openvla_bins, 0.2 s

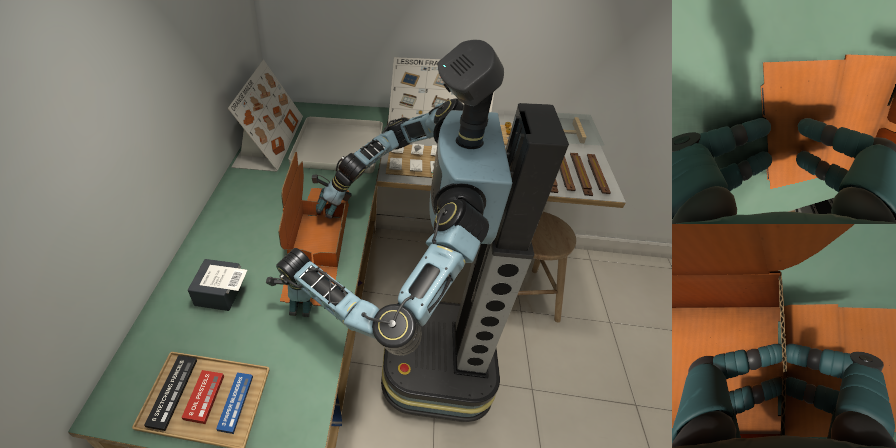R -52 -45 1518, -47 60 65, 13 -68 72, 0, tips 19 -6 106, 19 6 105, -19 6 106, -19 -6 106. L -90 219 1277, 6 52 85, 12 -85 51, 23, tips 19 20 109, 19 -19 108, -19 -19 108, -19 20 109. Base. Camera 1027, -3 -73 -68

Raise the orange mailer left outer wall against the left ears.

128 128 128 128 128 128 0 128 128 128 128 128 128 128 128 128 128 128 128 128 125 128 146 129 126 56 128 128 128 128 127 128 128 128 128 128 128 128 128 128 128
